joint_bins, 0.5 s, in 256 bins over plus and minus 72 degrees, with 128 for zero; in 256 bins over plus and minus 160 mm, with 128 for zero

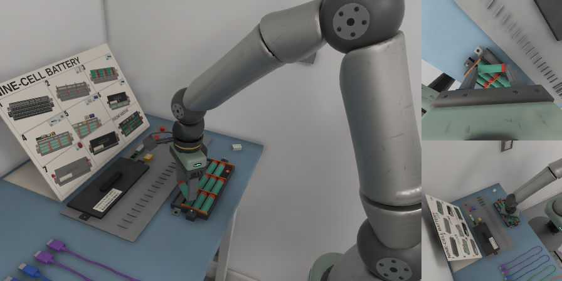R joints 6 20 -7 116 3 44 -64, 471 -95 851, 0 0 -100, 75 -67 0, 64. Torso joints 411. Camera 229 458 1379, 27 -80 -54, -93 -37 8

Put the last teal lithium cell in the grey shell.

141 128 109 129 137 129 160 127 128
